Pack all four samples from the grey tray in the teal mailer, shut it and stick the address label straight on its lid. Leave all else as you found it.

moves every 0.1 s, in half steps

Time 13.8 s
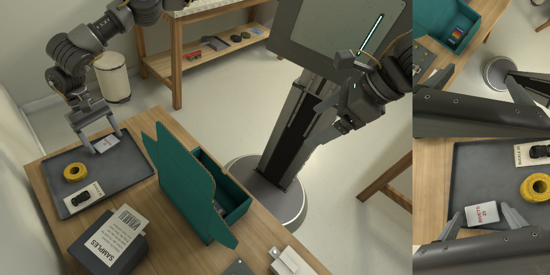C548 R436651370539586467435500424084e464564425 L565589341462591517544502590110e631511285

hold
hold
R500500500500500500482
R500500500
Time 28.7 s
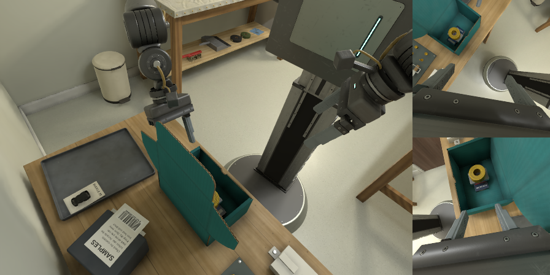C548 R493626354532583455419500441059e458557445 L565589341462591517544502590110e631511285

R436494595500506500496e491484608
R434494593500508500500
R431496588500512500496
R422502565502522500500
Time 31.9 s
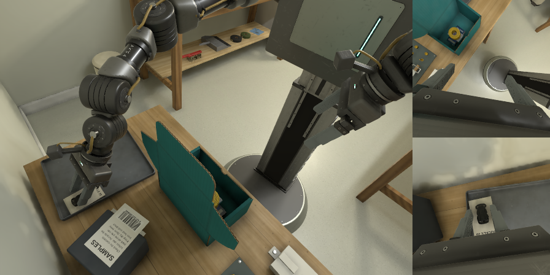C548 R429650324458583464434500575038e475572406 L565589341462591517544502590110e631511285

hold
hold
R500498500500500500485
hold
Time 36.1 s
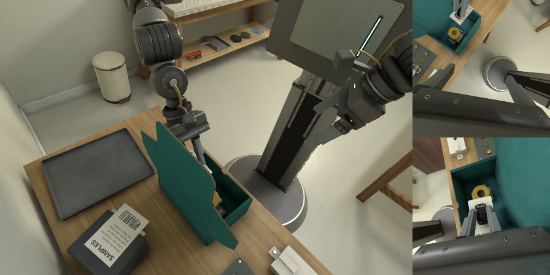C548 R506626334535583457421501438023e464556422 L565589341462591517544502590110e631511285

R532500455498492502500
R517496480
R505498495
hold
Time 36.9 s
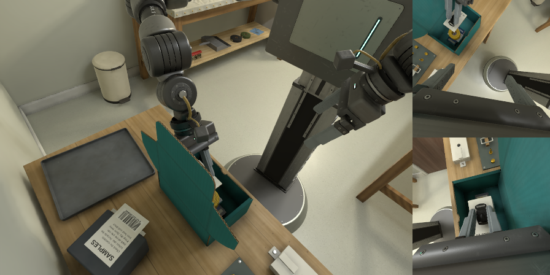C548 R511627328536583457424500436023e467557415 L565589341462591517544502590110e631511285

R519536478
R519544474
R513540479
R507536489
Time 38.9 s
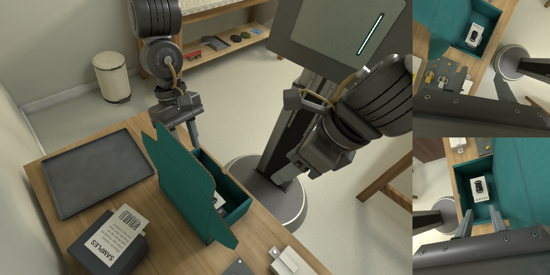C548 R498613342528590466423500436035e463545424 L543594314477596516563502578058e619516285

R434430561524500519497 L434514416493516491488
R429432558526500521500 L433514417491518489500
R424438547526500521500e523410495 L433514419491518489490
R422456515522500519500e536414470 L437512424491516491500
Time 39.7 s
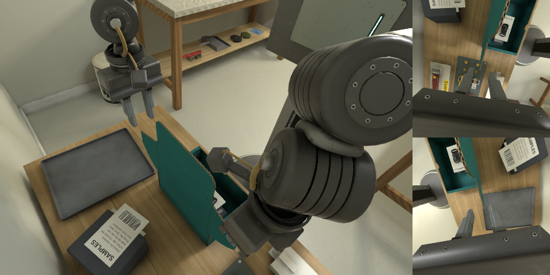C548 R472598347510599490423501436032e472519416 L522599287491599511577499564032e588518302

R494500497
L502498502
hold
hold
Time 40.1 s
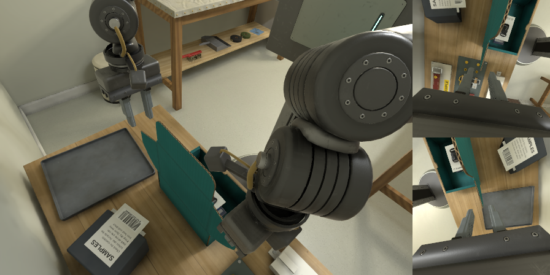C548 R472598347509599490423500436032e473519415 L522598287491599511576500564032e587519303

hold
R505514493500498500497 L495514507500500500497
R512530485 L490530515500500500493
R519544480 L487544521
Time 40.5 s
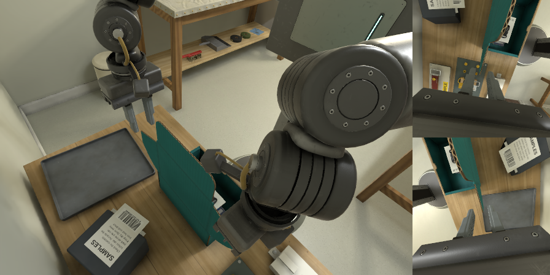C548 R473602345509599490424501435029e473521413 L520602289491599511576500564025e586521302

R519546476500500502493 L485546520500500500497
R517542480 L486542518
R512532485 L488532515
R507518493 L493516509
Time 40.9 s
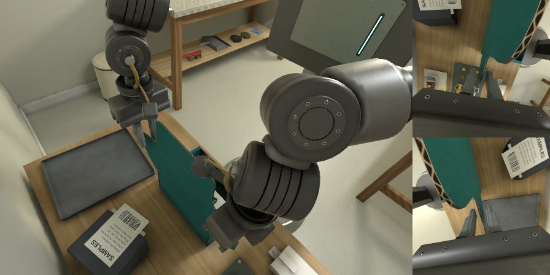C548 R476610341509599490424500435022e474526409 L518610292491599511576500564022e584526303

hold
hold
R502498500500500500478 L500500500500500500478
hold
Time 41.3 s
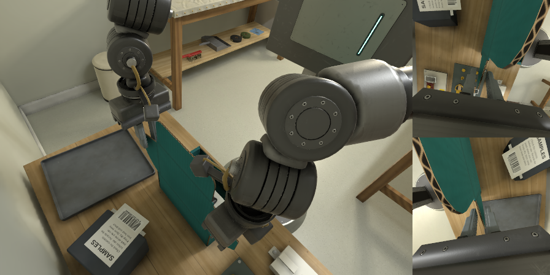C548 R476610341509599490424500435011e474527408 L518610292491599511576500565022e583526303

L500500500
hold
hold
hold
L502498500500498500500
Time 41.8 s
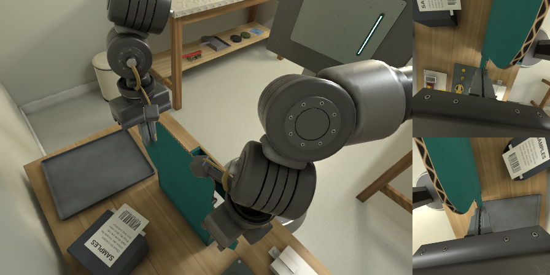C548 R476610341509599490424500435002e475527408 L518611292491599511576500565002e583526303

R500500502498506500500 L502498502500494500500
R502500504498514500500 L504498502500486500500
R505500505500522500500 L505500505500478502500
R507500505500530500500 L507500507500470502500
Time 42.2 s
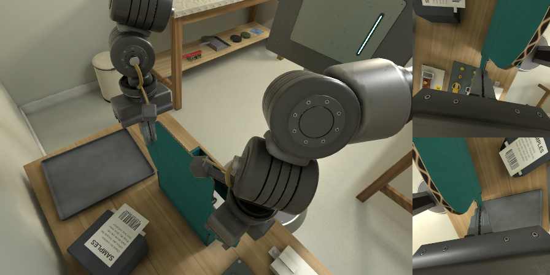C548 R477610342507599489417500444002e474527409 L518610293490599509569500573002e585526301

R511500505500536500500 L509500507502464500500
R511500507500540500500 L509500509502460500500
R511500507500540500500 L507500511502460500500
R511500505500540498500 L507498513500460500500
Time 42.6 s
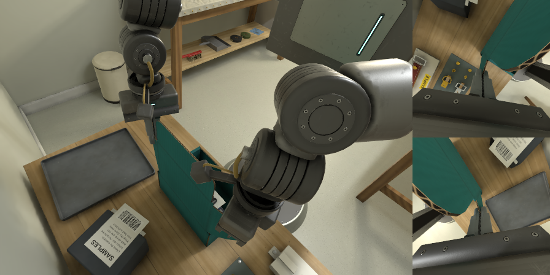C548 R479610343504599487405500468002e472529411 L520611295488599506547500588002e588527298

R514500504500542498500e497500506 L507500511500458500500
R514500504500540500500e502488504 L505500511500458500500
R514500502500540500500e504488498 L505500513502460500500
R512500499500540500500e505496495 L505498513502460500500
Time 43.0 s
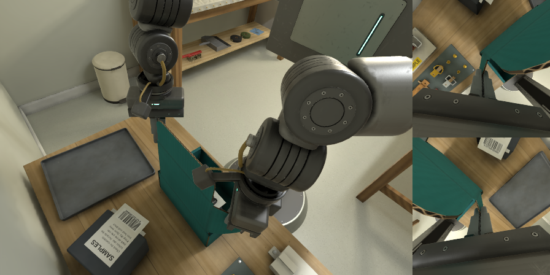C548 R482610343500599486400500496002e472527412 L521611297486599503520500598002e590528296

R512500499500542500500e505496495 L503498512500460500500
R512500499500542500500e509486493 L501500512500458500500
R512500499500540500500e509486493 L500500514500458500500
R514500498500540500500 L500500514500460500500e495490507
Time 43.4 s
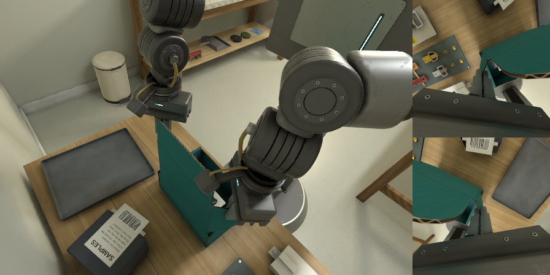C548 R484610343496599486403500524002e474526410 L521611300486599498491500600002e590530296

R512500497500540500500e510496487 L499498512500460500500e490482513
R513500495500542498500e516486484 L497498512502460498500e488488513
R511500495500542500500e516486482 L496498514502458498500e486494512
R513500495500540500500 L496500514500458500500e486488514
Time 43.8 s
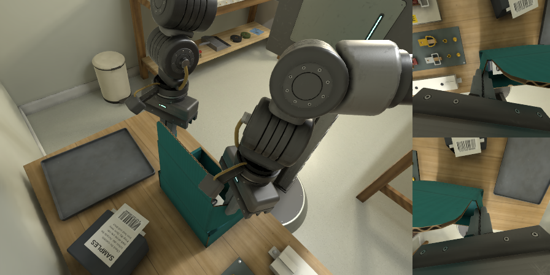C548 R487610342493599488414500551002e477524407 L520611302487599495463500593002e588527298

R513502495498538502500 L498500514498460502500e491490511
R515502496496540503500e516486486 L498502514498462504500e493498507
R516504498493538507500e518484486 L500502516495462507500
R518506500489536511500e514492488 L504504517493464511500e502496500
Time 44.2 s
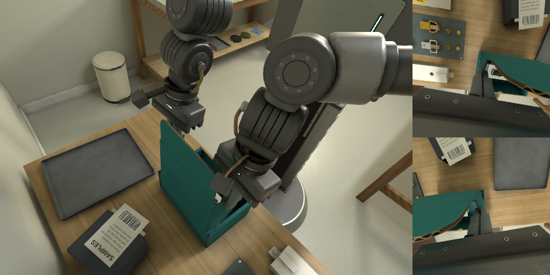C548 R490611341486598487431499572002e479522404 L520611305485598488440500580002e587526299

R518510504484528514500 L508508517488474517500e508484499
R519512508482516518500 L512510518485484520500
R520516515479508524500 L518514518481492524500
R520520517477502527500 L520518519479496528500
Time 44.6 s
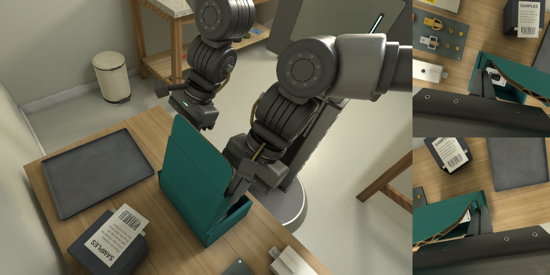C548 R493613343470592476439501579002e480522403 L522614309471592474432499573002e589525298

R520522517477500527500e528496469 L520520517477498527500
R518524516477500527500e546490455 L518522514477500525500
R516524516479500526500e557496444 L516522514477500525500
R514524514481500524500e559506441 L515520512479500522500
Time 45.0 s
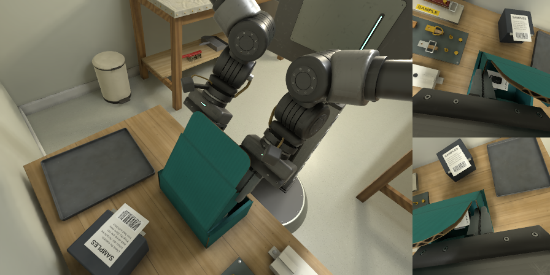C548 R497617346453580462439502579002e488521394 L526618312454579460432497573002e588528298

R511518509486500518500e557506446 L509516509486500516500
R507514507488500513500e551502458 L505512507491500511500
L503506504495500505500
hold
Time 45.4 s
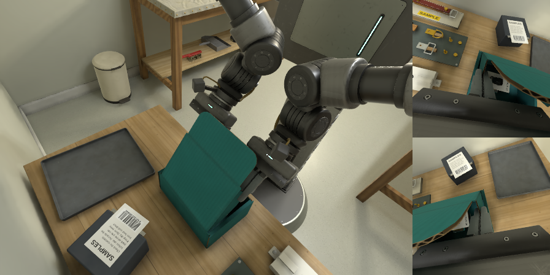C548 R498619347447573456438503579002e498521386 L528620313448573455432497573002e584531301

hold
L498500500
hold
R500502498500500500512
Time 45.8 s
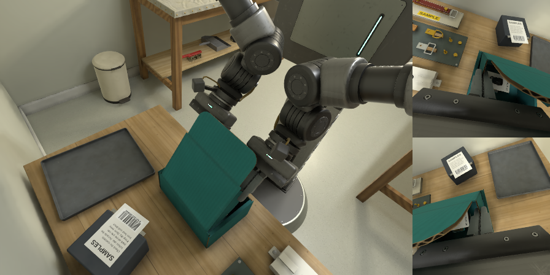C548 R498619347447573456438503579002e498521386 L527620313448573455432497574002e584531300

hold
hold
hold
hold
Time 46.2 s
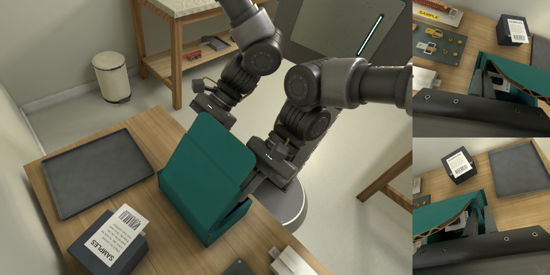C548 R498620347448573456438503579014e498522386 L527620313449574456432497574002e584531300

R500500500
R505492505e515486496
R514478514e535460492
R523462523499500494503e527444507
R526454531496502481500e485442541
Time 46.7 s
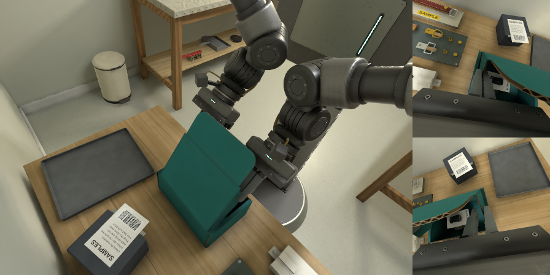C548 R501616350449574456438504579017e502515386 L527620313449573456432497573002e584531300

R516460532492504463504e421456589
R501470528488504446500
R491476523484504436504
R489476521482506431500
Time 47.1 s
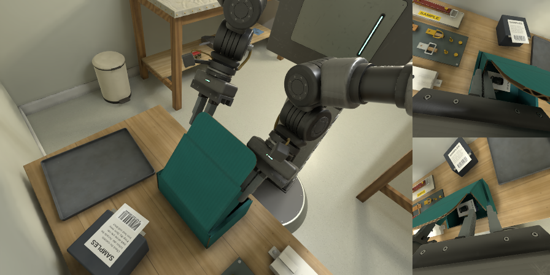C548 R503609355473583451446529579025e480511411 L527620313449573455432497573002e584531301

R492478515482506431500
R499480506482504431500
R502484498482504433500e438584644
R501488494482504431500e459582620
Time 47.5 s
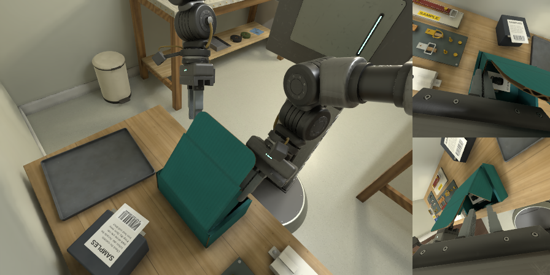C548 R502605357510581442470558576025e461526444 L527620313448573455432497573002e584531301

R499490492482504431500
R499490492482504431500
R499488492482506431500
R497486492482506431500
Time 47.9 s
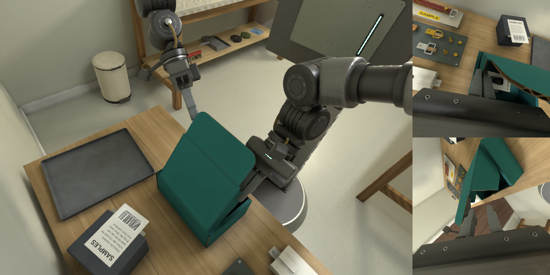C548 R502603355542560432505573568025e457542461 L527620313449573455432497573002e584531301

R495484491482506433500
R495484493482504433500
R495484493482504433500e504572517
R493484493482506433500
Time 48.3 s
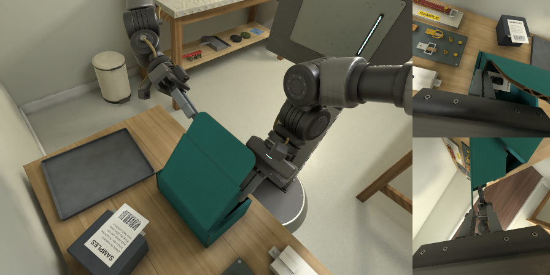C548 R501599354560527425541570558025e457557467 L527620313449573455432497573002e584531301

R500486486485506442500
R513490473489504456500
R524494465493502475500
R529498463
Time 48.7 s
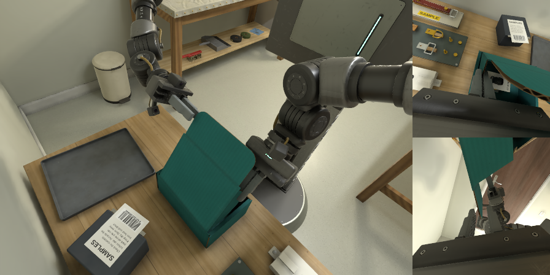C548 R503597350563501422563558552025e458569464 L527620313449573455432497573002e584531301

R521500474498500498475
R512500487
hold
hold
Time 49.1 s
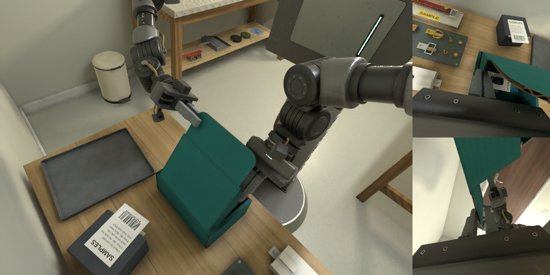C548 R506597346563500422564558551009e459571461 L527620313449573455432497573002e584531301

hold
hold
hold
hold
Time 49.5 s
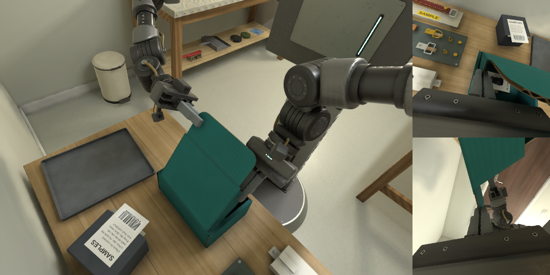C548 R506597346563500422563558551002e458571461 L527620313448573456432497574002e584531300

L500498500500500500512
hold
hold
hold
L502498502
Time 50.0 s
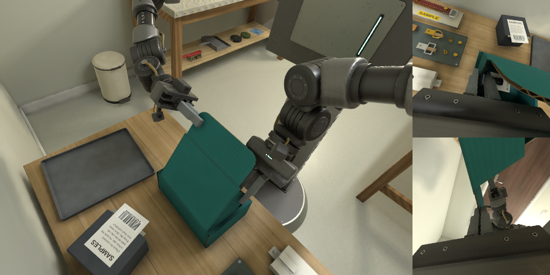C548 R506597346563501422563558551002e458571461 L527620313448573456432497574014e584531300

L511484509e492468517
L522470517500500500504e491442527
L535458512498508500500e513438510
R502502502 L544456501498516498511
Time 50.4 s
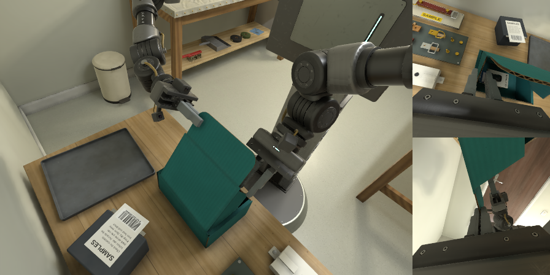C548 R506597346563500422563558551002e459571460 L531615315447573456434497575018e584523303

R504504500496500503500 L543464481498528496500
R508506501491500511500 L534480470499536494508
R511510505483500520500 L519488472497542492500
R511512509477500527500 L506492483497546492508
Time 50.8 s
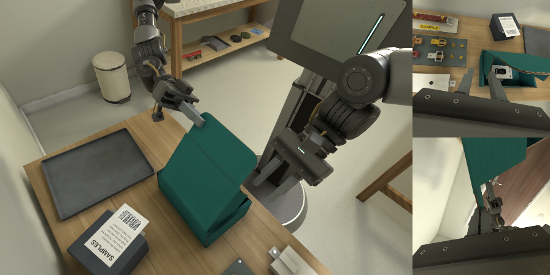C548 R507598347563501422560563549002e459571461 L538610312442574466449500586033e604522289

R511514511474500531500 L497492496497548494500
R509516511474500531500 L492494499497550494507
R511516509474500531500 L494494501497550494500e572524472
R509516509474500531500 L494496501497550494508
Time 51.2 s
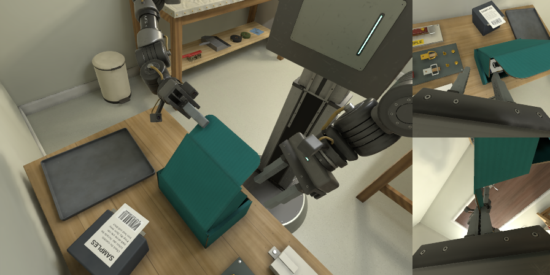C548 R509601349563500422543584535002e459572462 L537608310438577486484505599048e622529280

R507516507474500531500e500502496 L494496501497550494500
R507518507474500531500e501502492 L494496501497550494508
R507518507474500533500e501502494 L496494502497548494500
R507518507474500533500e500502496 L498496500497548494508
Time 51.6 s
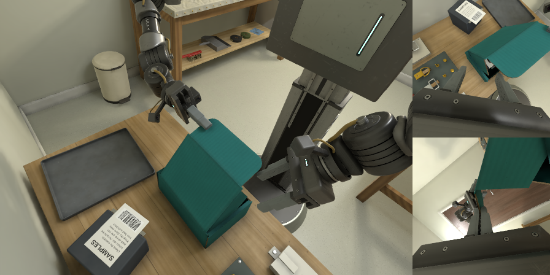C548 R511605350562500422523596519002e459573461 L536607310440580506519507598064e629531278

R505518505474500533500 L496494502497548494500
R503520504474500531500 L498496500495548491508
R503520504474500531500 L498496500495548491500
R503520504474500531500 L498496502497548492507
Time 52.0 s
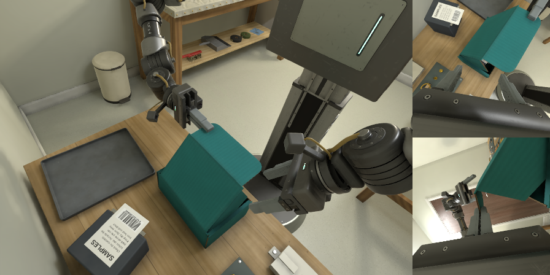C548 R512608351562500422501600501002e459574460 L536606310450583522551508586080e628530279

R502520502476500531500 L491500509497548494500
R500518502476500533500 L484504516497546494500
R498518500474500533500 L472512531497536494500
R498520500474500533500 L461518544498522496500
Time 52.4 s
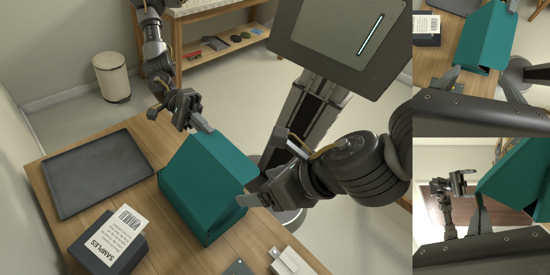C548 R512612351562500422479596483002e460576459 L533607314462586534575507566087e619528282

R500520500476500531500 L456524551498510498500e437506521
R500518500476500531500 L455524553e441510521
R498516500476500531500 L460522552e447514520
R496516498476500531500 L460522548500500502497e451518518
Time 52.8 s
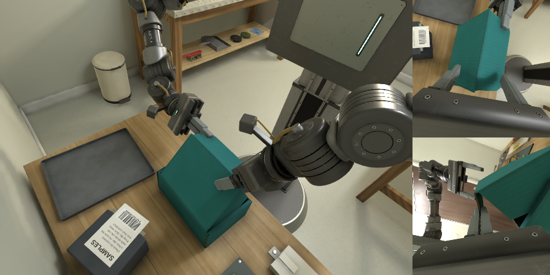C548 R512616351562499422459585467002e460577457 L524612324465587535578506562087e606530286

R496514498481500526500 L467520538e462514516
R496512498485500520500 L474518529
L481514524500498500493
R500502500497500506500 L483514522500500500492
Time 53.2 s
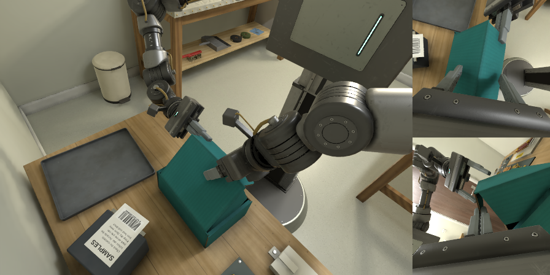C548 R511618351562499422449575458002e461578456 L518616331464587535578506562079e599533289

L484512518
L486510514
L493506509
hold
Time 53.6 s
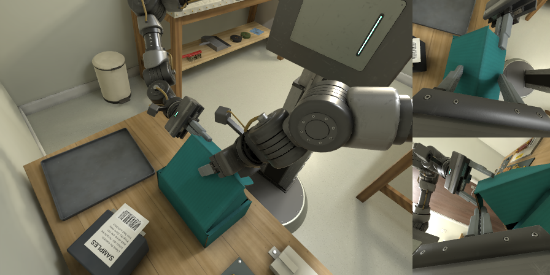C548 R511618351562499422448575458002e461578456 L515618334465587535578507562076e596535291

hold
hold
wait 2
R500498500
hold
